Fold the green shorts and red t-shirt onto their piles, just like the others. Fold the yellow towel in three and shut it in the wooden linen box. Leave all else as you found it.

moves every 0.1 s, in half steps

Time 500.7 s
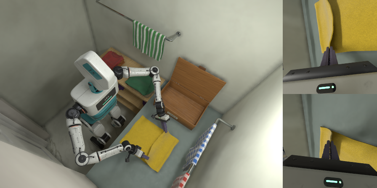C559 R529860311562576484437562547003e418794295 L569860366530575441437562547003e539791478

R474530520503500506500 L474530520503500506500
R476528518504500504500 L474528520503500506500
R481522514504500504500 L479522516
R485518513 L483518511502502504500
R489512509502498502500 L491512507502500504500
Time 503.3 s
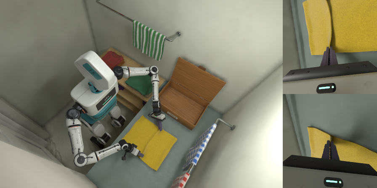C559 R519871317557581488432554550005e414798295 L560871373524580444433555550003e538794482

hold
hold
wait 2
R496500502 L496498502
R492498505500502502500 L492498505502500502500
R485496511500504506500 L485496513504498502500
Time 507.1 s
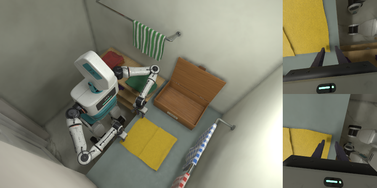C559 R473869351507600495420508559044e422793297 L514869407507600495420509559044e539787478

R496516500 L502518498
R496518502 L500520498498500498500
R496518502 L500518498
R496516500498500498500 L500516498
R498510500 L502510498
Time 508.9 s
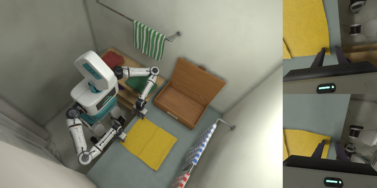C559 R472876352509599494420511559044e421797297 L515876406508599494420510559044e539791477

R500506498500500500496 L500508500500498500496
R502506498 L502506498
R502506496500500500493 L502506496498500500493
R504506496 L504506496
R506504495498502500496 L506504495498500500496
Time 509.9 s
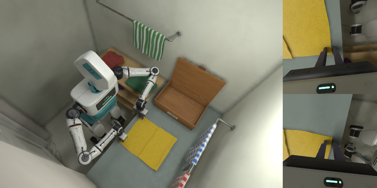C559 R474876351508600494420510559027e421797297 L516876405508599493420511559026e539791477

R504504496498500500496 L506504495500500500497
R506504495
R504504494500500500496 L506504497498500500496
R506504495 L506504495
R504504494500500500496 L506504497500500500496
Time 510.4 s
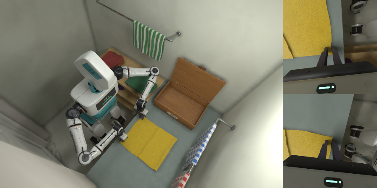C559 R475876350508599494420510559016e421797297 L517876404508599493420511559017e539791477

R506504495 L506504497
R504506494500500500495 L506504497500500500494
R504506494 L506506495
R506506495500502500493 L506506495500500500494
R504506494500502500493 L504504496500500500494
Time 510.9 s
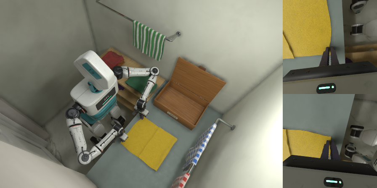C559 R475876350508599494420510559008e421797297 L518875404508599494420511559007e539791476

hold
R504508494498500500500
hold
R502506494 L504506498
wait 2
L504506498
hold
L504504496
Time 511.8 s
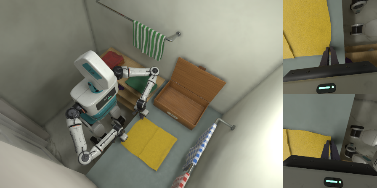C559 R475875350508599494420510559007e421797297 L518875404508599494420510559007e539791476

hold
R502508494 L504506498
hold
L504506498
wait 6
R502506494
hold
R502508494
hold
L504504498
hold
L504506498500500500490
hold
hold
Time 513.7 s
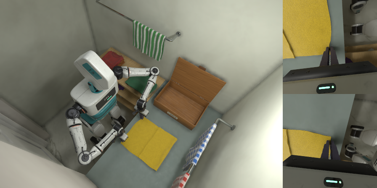C559 R475875350509599494420510559007e421797297 L518875404508599494420510559006e539790476

hold
hold
hold
L498510504
hold
R502506494 L498508504
hold
R502508494
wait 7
R502506494
hold
hold
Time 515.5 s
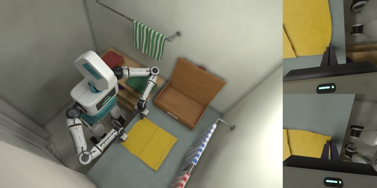C559 R475875350508599494420510559007e421797297 L519874403509599493420512559003e539790476

R502508496
L498508504
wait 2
R502506494 L498506504
R502504494 L498504504
R505500492 L500502502
R507494493 L502496500
R507490493 L502492500
R507486493 L504488498
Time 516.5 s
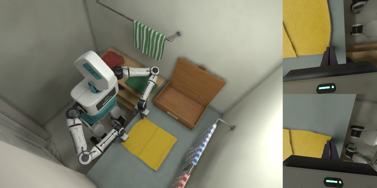C559 R476874349509599494420511559004e421796297 L519873403508599493420511559003e539789476

R506482495 L506484497
R506480495 L506482495
R506480497 L506482495
R506482495 L506484495502500500500
R506484495 L506488497
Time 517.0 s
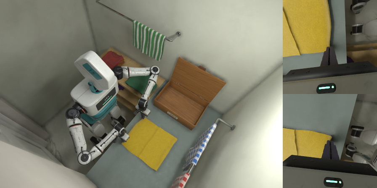C559 R478868347508599494420511559004e422793297 L521868402508600494420510559003e540787476

R504488496 L504490496
R502492498 L502492498
R502494500 L502496498
hold
R500500500 L500500500
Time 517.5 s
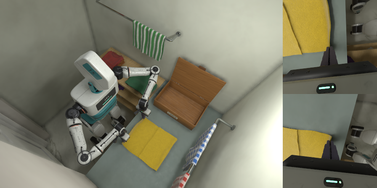C559 R479866347508599494420511559004e422792297 L521866401508600494420510559003e540786475

hold
hold
R502498498 L502496498
R504492496 L504492496
R509484493498500498500 L509486493
R513478491 L513480491498500500500
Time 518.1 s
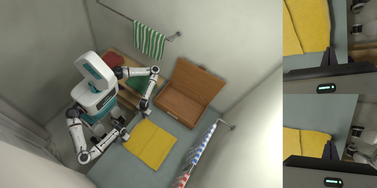C559 R480864345509599493420512559004e422791297 L523864400508600494420510559003e540786475

R517472487 L517472487498500498500
R521468484498500498500 L521466484
R524464482 L524462480498500498500
R526464480498500498500 L526464480496500496500
R528464480498500498500 L528464478
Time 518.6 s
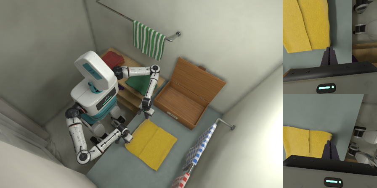C559 R486855341511599492420513559004e423787297 L528855396510599492420513559003e540782474

R528466478498500496500 L528466478498500496500
R530470476498500496500 L530468476498500496500e501480488
R532470475496500496500 L532470477496500496500e499482486
R532472475496500496500e508478505 L532472477496500496500e501488492
R532472475496500496500 L532472477497500494500e501488492
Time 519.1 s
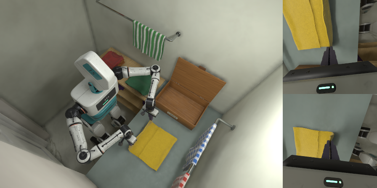C559 R496846334514598489421518558004e425782297 L538845389514599490421517558003e540778471

R534472475496500496500 L532472475495500494500
R534474475497500494500 L534476475495500494500
R534474475495500494500 L536476475
R534478475494500496500 L534478475497500494500
R538480473496500496500 L534480473495500494500
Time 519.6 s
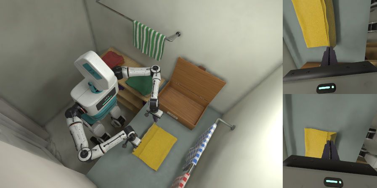C559 R504840328518597486422523558004e427778299 L546840383518598487421522558003e540775467

R538482471497500494500 L536484473495500494500
R539488469495500492500 L538488473495500494500
R541494469495500494500 L538494471495500494500
R540502471495500494500 L538502471495500492500
R540510471495500492500 L540508471495498492500
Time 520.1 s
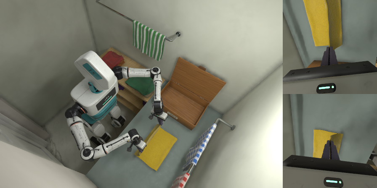C559 R516837319524595482423530556004e431778301 L558837375524595482423530556003e540775462

R538514471495500492500 L538514471495500492500e499504482
R536516471495500494500 L536518473495500492500e499504484
R536520473495500494500 L534522475495500494500e499508482
R536524475495500492500 L534524475495500494500
R534526473495500492500 L534524475495500494500
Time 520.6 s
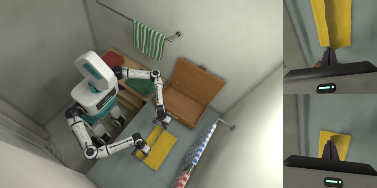C559 R527843312530593478425538555004e435781303 L568843367530593478425537555003e540777457

R534526475495500494500 L534524475495500492500
R534526475495500494500e513506509 L534526477495500492500
R534526475495500492500e513508509 L532528477493500491500
R532526475497500492500 L532530477493500493500
R530530478497500494500 L532528477495500494500
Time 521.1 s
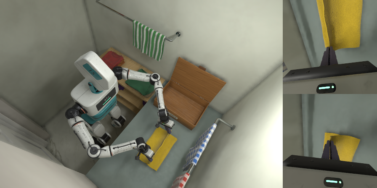C559 R536850305536590474428544553004e438785305 L577851361535590474427544553003e540783453

R530532478495500494500 L530530476497500494500
R530534478495500494500 L528534478497500494500
R528534478497500494500 L528536480495500494500
R526534480497500494500 L528534480495500494500
R526534482495500494500 L526536482495500494500
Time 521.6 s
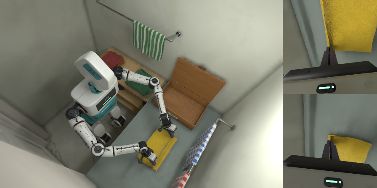C559 R543859299540587471430549552004e442791309 L584859355539587471429549551003e538789447

R524534482 L524534482497500494500e491514481
R519530486496500496500 L519530486496500496500
R513524489496500496500 L515522489496500496500
R508518495 L509518493
R506510495498500498500 L504510494498500498500
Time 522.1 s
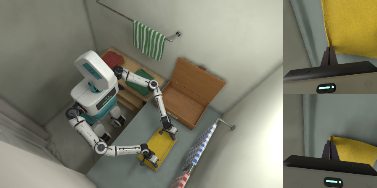C559 R548867296542585468432553550004e445795313 L589867352542585469431552550003e536793442

L502504498
hold
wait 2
R500502500 L502502500
R502504500502500500500 L502504498
R504508498502500502500 L502508496502500500500
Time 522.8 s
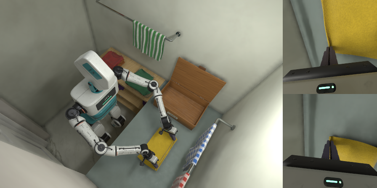C559 R548867296543585469432553551004e446796313 L589868352542585469431553550003e536793442

R504510498502500502500 L504510496
R504510498 L504508498502500500500
R502508500 L502506498
hold
hold
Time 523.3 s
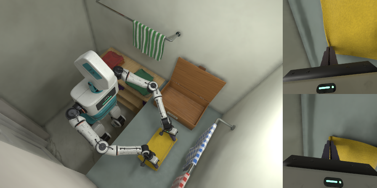C559 R549869296542585469431552551004e447797315 L590870351542586470431552551003e535794440

hold
hold
R502500498502500502516 L502500500500502502517
hold
R500500500500500500500 L500502500500500500500
hold
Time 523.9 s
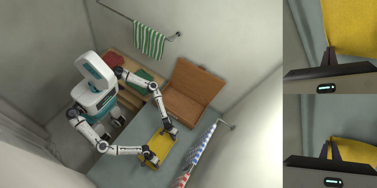C559 R549869295541586470431551551020e447797316 L590870351541586470431551551003e535794440

hold
hold
hold
hold
R500496500 L500496500
R500490500 L502490500
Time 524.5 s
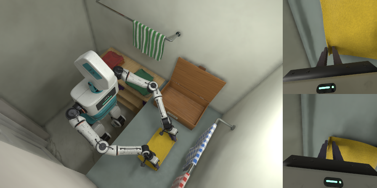C559 R549869295541586470431551551020e447796315 L590870351541586470431551551020e535794440

R500482502500500502500 L502480498
R500476504502500504511 L498472500502500502511
R495468510503500508500 L488466503503500508500
R487464515503502512520 L479466506503502512520
R478466522503502512500 L471466512503502514500
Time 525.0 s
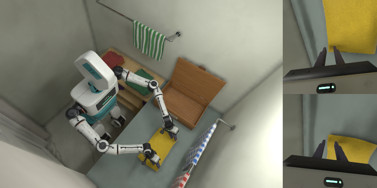C559 R547861298535589471428545553040e449792316 L587861352536589471428546553040e536790441

R473472530503502512508 L463472515503502514518
R469476532501502512500 L459476517503502512500
R469480534503502512508 L456482519503502510508e508482523
R467486535503504512500 L454488518503502512500
R467494537503504514500e502486502 L452492518503502514500
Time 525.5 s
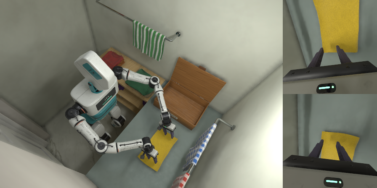C559 R538856307524593472425536555056e448788314 L575855357524593473425536555056e538786447

R467500537503502516500e507486507 L452498520503502516500
R467502539503502516500 L452504520503502516500
R465508539503502514500 L454508522503502514500
R467510539503502514500 L452510520501502514500
R467514537501502514500 L454514520501502514500
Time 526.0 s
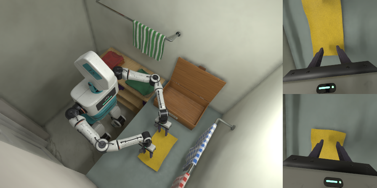C559 R529857318511596474422524557056e449786315 L561857362511596473421525557056e540787453

R467516537501502514500 L456518521503502514500e503502518
R469522536503500512500e505506506 L458522521503502512500
R473522532503500510500 L462520517501502510500
R478520526501502510500 L469520515501502510500
R480520520501502508500 L475520512501500508500
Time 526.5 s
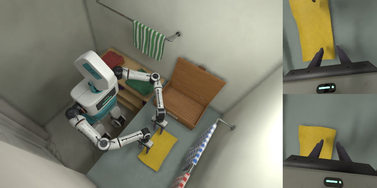C559 R521863326501597475420516558056e451788317 L551863367501597475420516558056e540788458

R489514513 L483512507
R491508507500500502500 L492506503500500502500
R496504504500500502500 L496504502500502502500
hold
hold
hold
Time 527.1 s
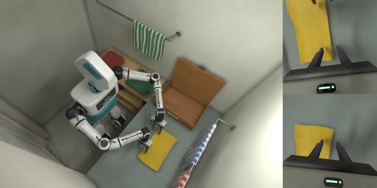C559 R520864328499597475420514558056e451790318 L549864368499597475420514559056e540790459

L500502500
R500504500 L500504500
R500508500498500498500 L500508500498500498500
R500512500 L500512500
R500516502496500496500 L500516502498500496500
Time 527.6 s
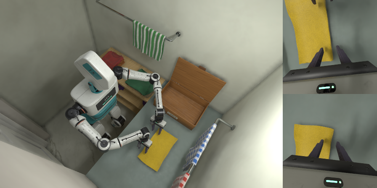C559 R520866328500597474420516558056e451790318 L549866368500597474420516558056e540790459

R498518502496500496500 L500520500496500496500
R498520500496500496500 L500520500496500496500
R498520500496500496500 L502520500496500496500
R498518500498500496500 L500518500496500496500
R500514500498500496500 L500514502
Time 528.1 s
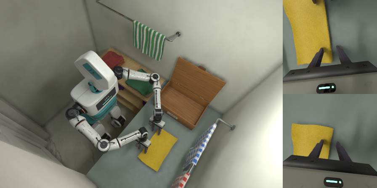C559 R519871328504596471421521558056e449793317 L549871368504596471421521558056e540793461

R500508500 L500508500498500498500
R500504502 L500506500
R500502500
R500502500
hold
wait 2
